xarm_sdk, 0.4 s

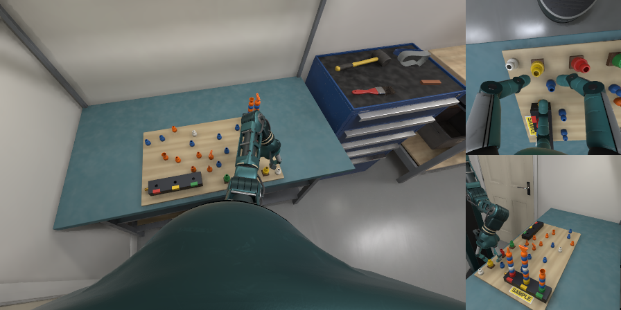R 507 -160 89, 0 0 -100, 44 90 0, 51, tips 0 -34 153, 30 17 152, -30 17 152. Base. Camera 98 -4 841, 51 -3 -86, -5 -100 0
arm.set_servo_cartesian([507.4, -160.2, 89.1, -179.8, -0.2, 153.9])
arm.set_gripper_position(296)
arm.move_thumb(0.0, -34.0, 152.8)
arm.move_index(29.5, 17.0, 152.2)
arm.move_middle(-29.5, 17.0, 152.2)
base.move(0.0, 0.0, 0.0)

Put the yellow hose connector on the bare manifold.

arm.set_servo_cartesian([494.2, -172.4, 86.7, -180.0, 0.2, 157.5])
arm.set_gripper_position(301)
arm.move_thumb(0.0, -34.3, 152.8)
arm.move_index(29.9, 17.4, 152.3)
arm.move_middle(-29.9, 17.4, 152.3)
